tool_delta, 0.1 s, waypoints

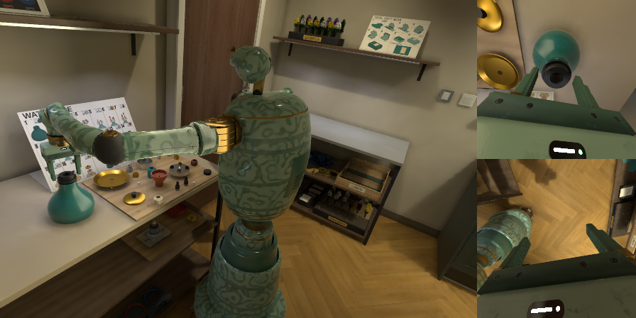R 327 542 1560, 0 100 0, 54 0 84, 110. L -539 549 835, 0 100 0, -70 0 -71, 68. Base. Camera 716, 6 44 89, 99 -13 0

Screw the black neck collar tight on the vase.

R500500500 L500500500500500493500 B500499500
